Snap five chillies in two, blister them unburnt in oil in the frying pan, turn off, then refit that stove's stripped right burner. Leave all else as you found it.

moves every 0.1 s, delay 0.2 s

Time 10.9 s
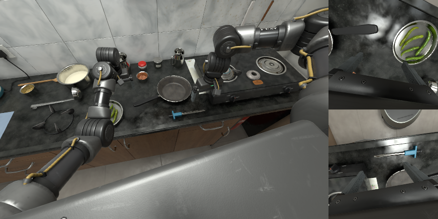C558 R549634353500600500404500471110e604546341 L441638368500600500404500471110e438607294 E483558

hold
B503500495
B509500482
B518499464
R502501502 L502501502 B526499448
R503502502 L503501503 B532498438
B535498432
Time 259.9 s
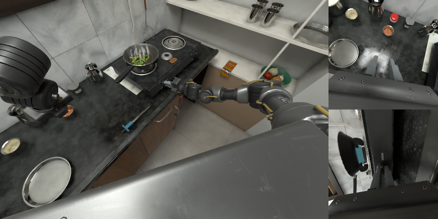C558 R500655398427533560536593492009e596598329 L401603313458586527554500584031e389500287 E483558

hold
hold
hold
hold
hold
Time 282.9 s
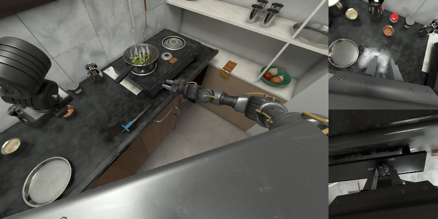C558 R499655398427533559439508421032e597609320 L401603313458586527554500584031e389500287 E483558

hold
hold
R511495490501499499500e516493497
R522489481502499498500e530488492
R529479478503499497500
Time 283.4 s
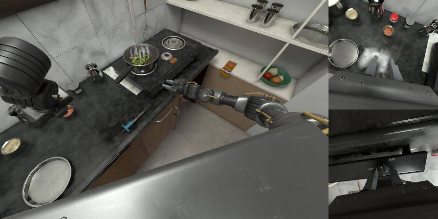C558 R500655398427533559439508421032e598608320 L401603313458586527554500584031e389500287 E483558

R525471480504498496500
R517460487507496493500
R506455493508494489500
R502458495511491485500
R503466493513488482500
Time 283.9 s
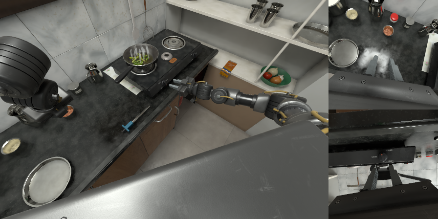C558 R511641389427535559444520420032e614597318 L400603313458586527554500584031e389500287 E483558

R505476489515486480500
R507480487516485478500
R507483486517484477500
R507483487517483477500
R506483487517483477500e506472508
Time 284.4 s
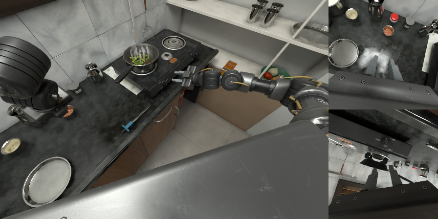C558 R513626384429546553475554420032e620583321 L400603313458586527554500584031e389500287 E483558

R507483487516484477500e504474508
R508482487517484477500e502477507
R508483487516484477500e501480507
R508482487516484477500e499480508
R507483487516484477500e497478510
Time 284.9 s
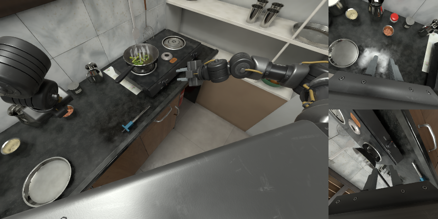C558 R517617378435558549523577440032e622571325 L401603313458586527554500584031e389500287 E483558

R507485487516482478500e496481508
R507487487515481479500e496482507
R508490486513479479500
R508493485511478480503
R508495484510476480500
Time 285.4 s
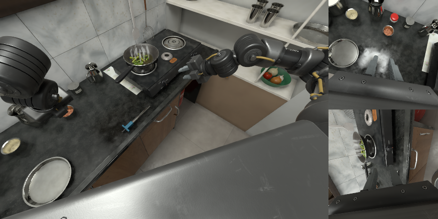C558 R521609371445568548566571476032e621561328 L401603313458586527554500584031e389500287 E483558

R508495484510476481503
R508495485510476481500
R508495485510476480500
R508495485510476480500
R508494485510476480503e491479510
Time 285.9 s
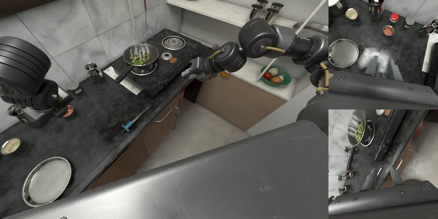C558 R525607363452578540587544520036e619555331 L401603313458586527554500584031e389500287 E483558

R508495486510477481500e490471508
R508495487510478482500e489466507
R507496489508482485500e490469505
R505497492505487489500e493476503
R503498496502493494500e497486501
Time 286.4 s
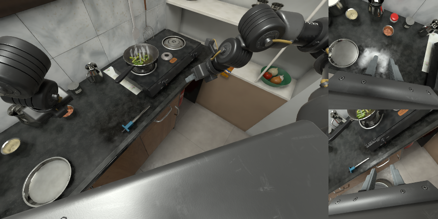C558 R529604356463585538580508560039e614542334 L401603313458586527554500584031e389500287 E483558

hold
hold
R500500500500500500500
hold
E508498
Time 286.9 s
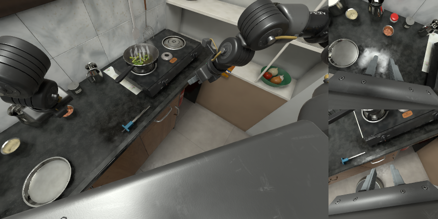C558 R530603355466586537574500567039e613538335 L401603313458586527554500584031e389500287 E483558

E530493
E563485
E598477
E623471
E632469
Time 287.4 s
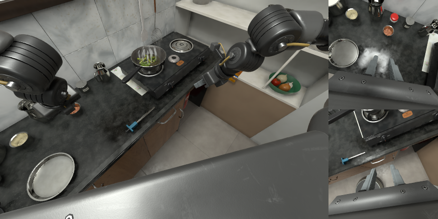C556 R548604348472586542583500556039e626538317 L413604326462586533565500576031e398500302 E491556

E625471
E602476
E567484
hold
hold
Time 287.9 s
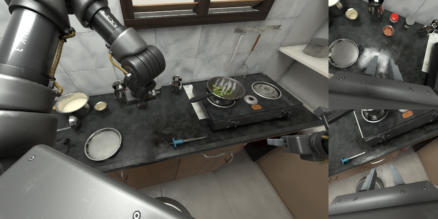C547 R605606295502586550600500497039e651541224 L483606356488586549597500523031e457503345 E527548

hold
hold
hold
hold
hold
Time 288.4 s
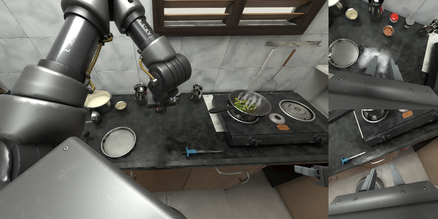C546 R610607286506586550599500488039e650541211 L494607357493586550599500515031e466503348 E532547

B495500505
B484500515
B470499530
R496498497 L496498496 B458498546
L493497495 B448497556
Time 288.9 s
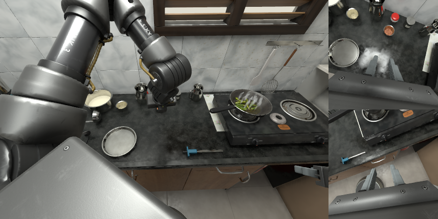C546 R610607286506587550599500488039e648541210 L493607356492587549599501515031e462503345 E532546

B441496561
B435496565
R501500499 B434495566
B436495563
B442496558
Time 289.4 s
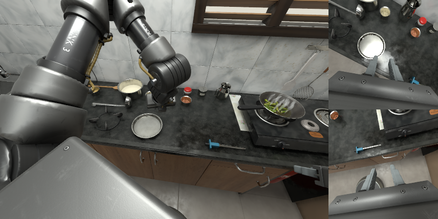C546 R610607286506587550599500488039e649541212 L493607356493587550599500515031e461503344 E532546

B449497547
B460498537
B472498526
R504502501 L504501502 B486499513
L504501503
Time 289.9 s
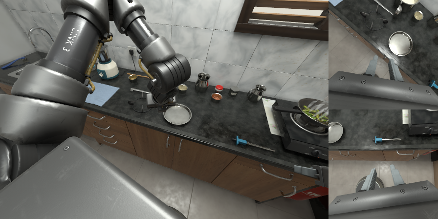C546 R610606287506586550599499488039e650541212 L494606357493586550599500515031e466503348 E532547

R503502502 L504502503
hold
hold
hold
hold
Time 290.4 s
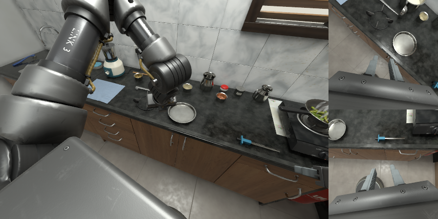C546 R610607286506587550599500488039e649541210 L493607356492586550599500515031e466503348 E532546

hold
hold
L495506512499501500500 B500500500
L489511524
L483517535498501500500
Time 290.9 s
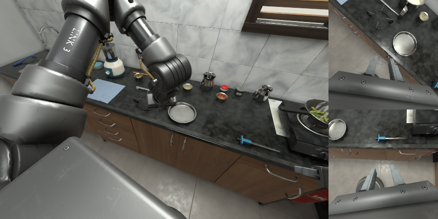C546 R610607286506586550599500488039e650541211 L494607357493586550599500515031e464504349 E532546

L480520541497502500500
L480523543497503499500
L482524542
L483526539499502500500e460539513
L484528537498502500500e462544511
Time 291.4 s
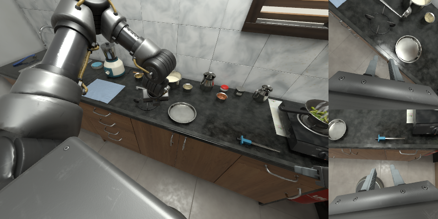C546 R610607286506586550599500488039e650541211 L485616375494589546599500512031e443518357 E532547

L484531536e463546508
L484534535499502499500e472542505
L485536533e477540503
L487537531499502499503e483538502
L488539529
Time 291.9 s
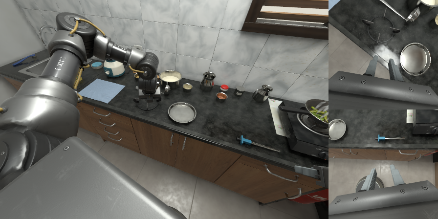C546 R610607286506586550599500488039e650541211 L477632394496590543600501509031e428539361 E532547

L489537527
L492531521500501500500
L495521515
L498511507
L500503502
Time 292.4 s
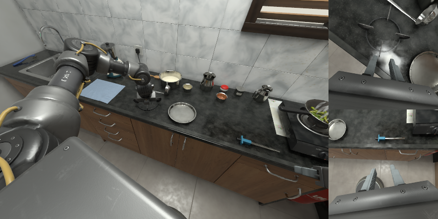C546 R610607286506586550599500488039e650541211 L471650407496591542600501507034e426552362 E532547

hold
L501499500
hold
L498506503
L494517508500502500500
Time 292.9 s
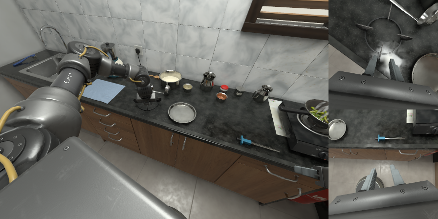C546 R610607286506586550599500488039e650541211 L471652409497591542600500507034e426553362 E532547

L493526512500503500492
L494529513e502524499
L497527512500501500486e504523499
L498523510
L500516508
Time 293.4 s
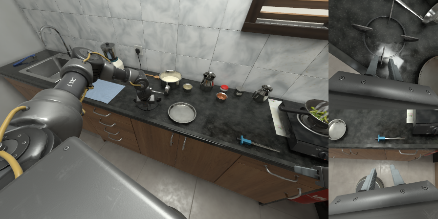C546 R610607286506586550599500488039e650541211 L468662413498591542600500504020e427561362 E532547

hold
hold
hold
L500500500500500499480
L500500500
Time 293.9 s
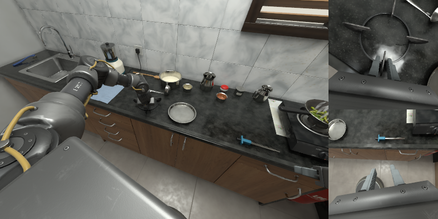C546 R610607286506586550599500488039e650541211 L468667416498591542600501504020e428565362 E532547

hold
hold
hold
hold
L500489500
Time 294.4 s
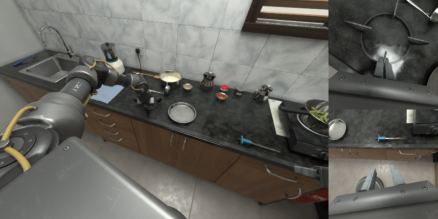C546 R610607286506586550599500488039e650541211 L468668416499591542600500504003e428565362 E532547

L500477500
L500462500
L501453499
L501445499
L502445497500501501500e491468498
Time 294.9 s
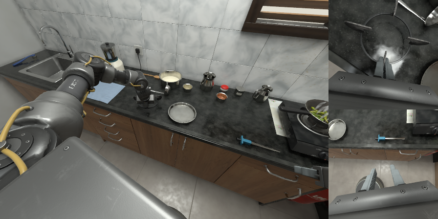C546 R610607286506586550599500488039e650541211 L468657416499591542600500504003e424557361 E532547

L503447493500503501500e491467497
L506451487500506500500
L510455479501510500500
L513460471501513500500
L517465464500516500500
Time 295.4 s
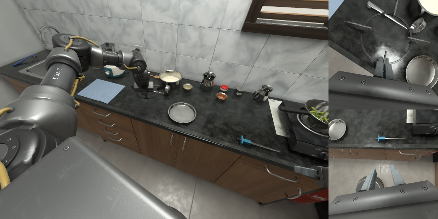C546 R610607286506587550599500488039e650541211 L470632412501591542600500498003e417542359 E532546

L518469459500517500500
L520470455500519500500
L521470454500520500500
L521470454500520500500e497480494
L521470454500520500500
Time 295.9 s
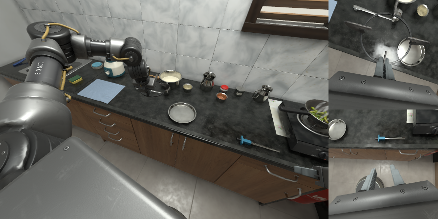C546 R610607286506586550599500488039e650541211 L479615393513591540595500469003e412535356 E532547

L521471454500520500500
L520472457500518500500
L516477464500515500500
L511483474500511500500
L507491486
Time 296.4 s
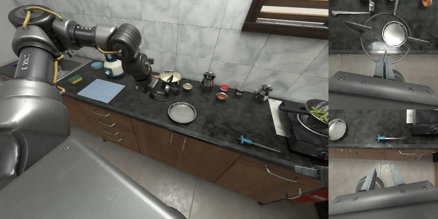C546 R610607286506586550599500488039e650541211 L488600371525591534580500440003e413525354 E532547

L503497494500503499500
hold
hold
hold
B500500498
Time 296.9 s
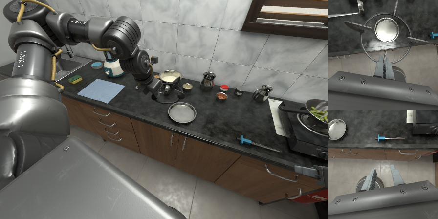C546 R610607286506586550599500488039e650541211 L491597365528591531575500434003e413523354 E532547

B502500494
L500499500 B504500487
L500499501501500500500 B506500479
L502499501 B507500472
R501500499 B509500466
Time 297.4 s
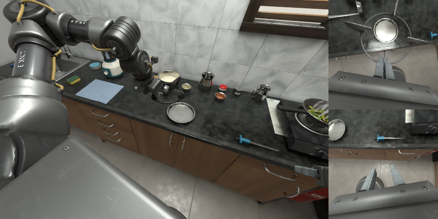C546 R610607286506586550599500488039e650541210 L491597365528591531575500434003e415524355 E532547

L502499499 B511500460
R501500499 B512499453
B514499446
R501500499 B515499441
B517499438
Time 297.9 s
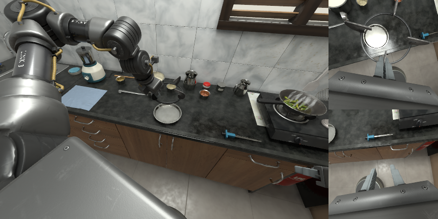C546 R611607286506586550599500488039e650541208 L491597365528591531575500434003e417523356 E532547

B518499433
L501499499 B519499428
B520498424
B521498419
B522498418
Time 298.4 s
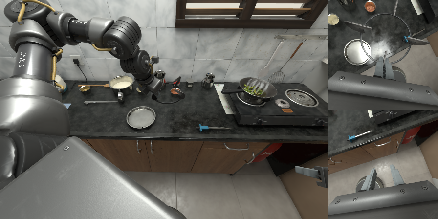C546 R611607286506586550599500488039e650541206 L491597365528591531575500434003e419523357 E532547

B522498418
R500500499 B523498414
B523498412
L501498499 B524498412
B524498412
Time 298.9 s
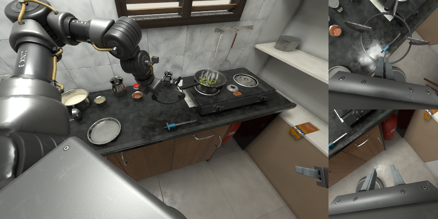C546 R611607286506586550599500488039e650541206 L491597365528591531575500434003e419523357 E532547

B523498412
B523498413
B522498416
B522498419
B521498421
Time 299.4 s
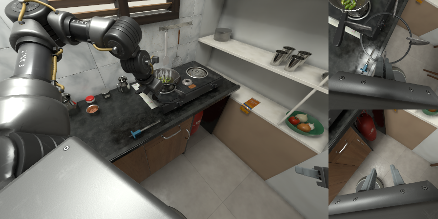C546 R610607286506586550599500488039e650541206 L491597365528591531575500434003e419523357 E532546

B520498426
L499499500 B518498428
B517498433
B516498438
B516498443
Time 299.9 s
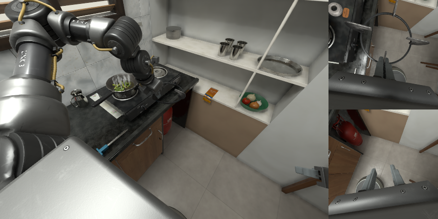C546 R610607286506587550599500488039e650541207 L491597365527591531575500434003e417523356 E532546

L499499499 B514499450
B512499456
B509499462
R498499500 B508499467
B506499474
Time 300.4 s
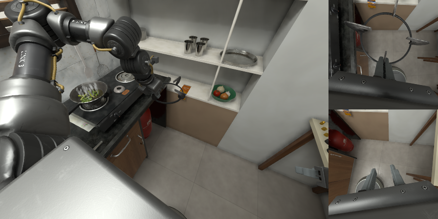C546 R610607286506586550599500488039e650541208 L491597365527591531575500434003e415523355 E532546

L499499500 B505499481
B503499488
L498499500
B502499503
B506499512
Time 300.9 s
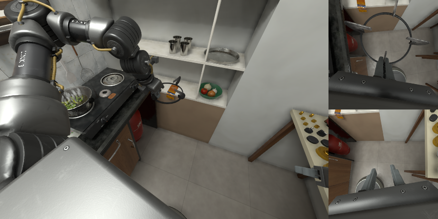C546 R610607286506586550599500488039e650541210 L491597366527591531575500434003e413523354 E532547

B511499522
R500501503 L500501502 B515499532
L500501503 B519500542
B524500551
L498499500 B528501560
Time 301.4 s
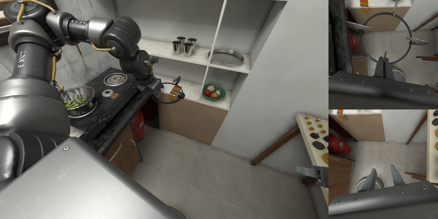C546 R610607286506586550599500488039e650541215 L490597366527591532575500434003e412524354 E532547

L499499500501499499500 B531501569
R500500502 L499500501 B534502576
B537503581
B540504587
B542504590
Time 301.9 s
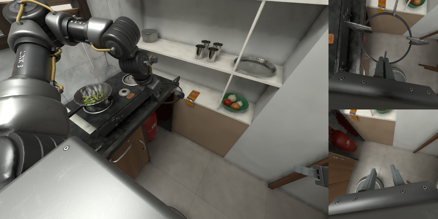C546 R610607287506586550599500488039e651541218 L490597366528590532576500434003e410524353 E532547

B543505590
B544505591
B545505591
B546505590
B546505590
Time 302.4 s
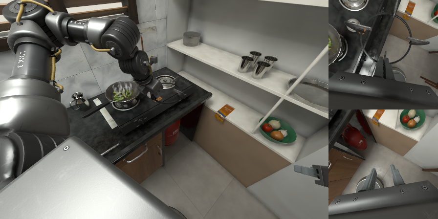C546 R610607287506586550599500488039e651541219 L490597365528591532575500434003e409524353 E532547

B544505586
B544505584
R498499499 B542505579
B540504573
B537504568
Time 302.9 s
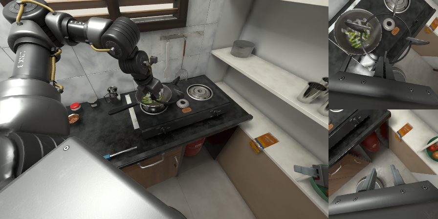C546 R610607287506587550599500488039e651541218 L490597365528591532575500434003e410524353 E532547

B534504563
B531503557
B528503549
R500499498 L500498498 B524503543
B519502536
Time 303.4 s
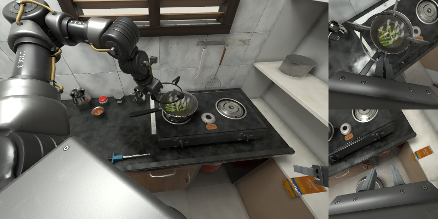C546 R610607287506587550599500488039e651541215 L490597365528591532575500434003e411524353 E532546

L501498498 B516502528
R500499497 B511502520
B507502512
L501499499500501500500
L501498498
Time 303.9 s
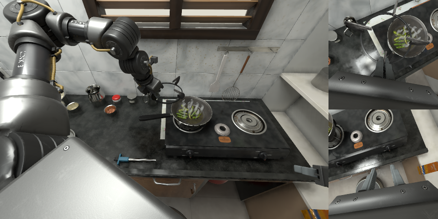C546 R610607286506587550599500488039e650541211 L490597365528591532575500434003e413523353 E532546

R500500498
hold
hold
hold
hold
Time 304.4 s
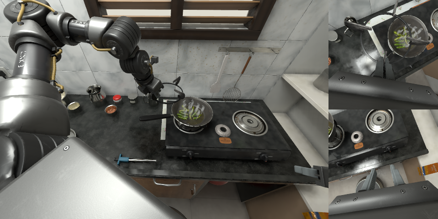C546 R610607286506586550599500488039e650541211 L491597365528591532575500434003e413523354 E532547

hold
hold
R492503514500499500511e497493518 B500500500
R485506530500497500526e493492536
R478509544500496500500e489495550
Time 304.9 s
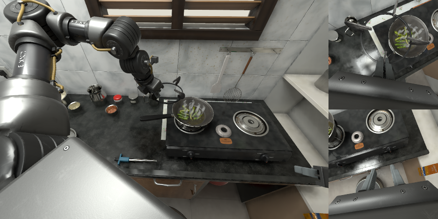C546 R610607286506586550599500488039e650540213 L491597365528591531575500434003e413524354 E532546

R475511549500496500540
R474513550500496500540
R475515548500496500540
R476518548500496500540
R476521547501497500540
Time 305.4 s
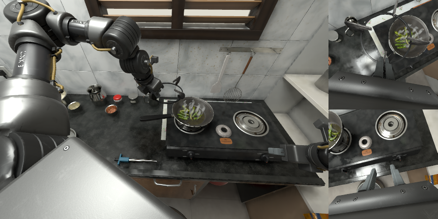C546 R599612309503587550600500495052e642542239 L491597365528591531575500434003e413523353 E532546

R477524546501497500500
R477528545501497500521
R478531543500497500500
R480531539500498500503e474520532
R484527532501498500500
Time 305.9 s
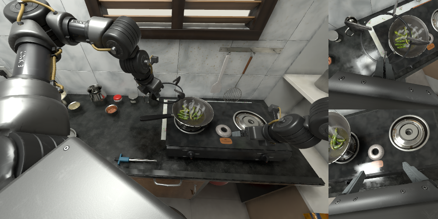C546 R587624333500587550600500501107e630552260 L491597365528591531575500434003e413523354 E532547

R489519523
R494510512
hold
hold
hold
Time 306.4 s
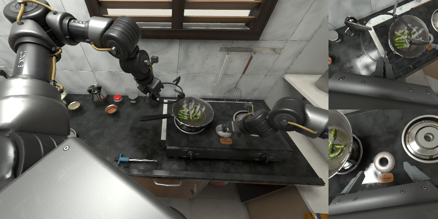C546 R581635345499587550600500503110e623558268 L491597365528591531575500434003e413523353 E532547

hold
R501510506
R501521513500500500496
R500527515
R500525515500500500494
